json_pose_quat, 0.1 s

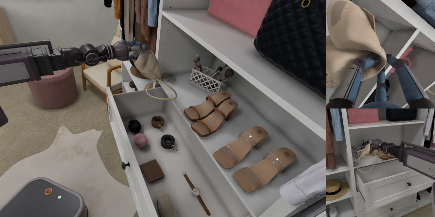R 634 -443 539, 80 -60 -3, 3 -2 100, 0, tips 0 -9 148, 6 4 149, -4 4 148. Camera -138 -801 917, 73 22 -65, 37 -92 10
{"arm": {"position": [0.634, -0.443, 0.539], "rotation": [0.623, 0.643, 0.320, 0.309], "gripper": 0.000, "thumb": [0.000, -0.009, 0.148], "index": [0.006, 0.004, 0.149], "middle": [-0.004, 0.004, 0.148]}}

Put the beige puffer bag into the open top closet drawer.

{"arm": {"position": [0.589, -0.466, 0.590], "rotation": [0.697, 0.585, 0.269, 0.316], "gripper": 0.052, "thumb": [0.000, 0.026, 0.123], "index": [-0.034, -0.020, 0.109], "middle": [0.033, -0.019, 0.109]}}
